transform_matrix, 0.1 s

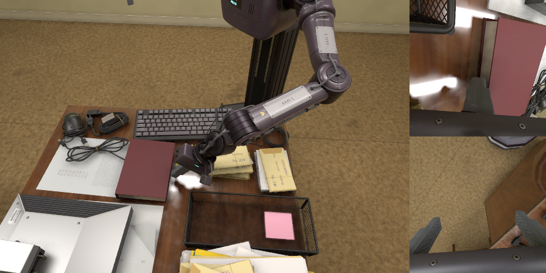R 443 -319 310, 0 0 -100, 0 100 0, 110. L 665 259 24, 46 -45 -77, 54 -54 64, 0. Camera 932 691 790, -43 -48 -76, -75 66 1
right matrix: -1.000 0.000 -0.002 0.443 0.000 1.000 -0.001 -0.319 0.002 -0.001 -1.000 0.310; gripper: 0.110
left matrix: 0.703 0.545 0.457 0.665 0.711 -0.540 -0.450 0.259 0.002 0.642 -0.767 0.024; gripper: 0.000

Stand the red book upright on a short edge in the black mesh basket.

right matrix: -1.000 0.000 -0.001 0.442 0.000 1.000 0.000 -0.319 0.001 0.000 -1.000 0.310
left matrix: 0.703 0.545 0.458 0.669 0.712 -0.540 -0.450 0.254 0.002 0.642 -0.767 0.025
